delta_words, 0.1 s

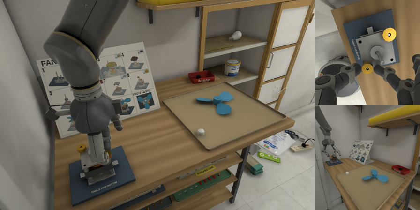R -160 377 363, 0 100 0, -11 0 99, 26, tips 0 -25 175, 30 102 174, 0 24 178, -30 99 175. Base. Camera 488, -3 55 84, 100 5 0

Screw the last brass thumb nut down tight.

R right 0 ccw 20 open 1t500499500i500509494m500500499r500511494 B500500500
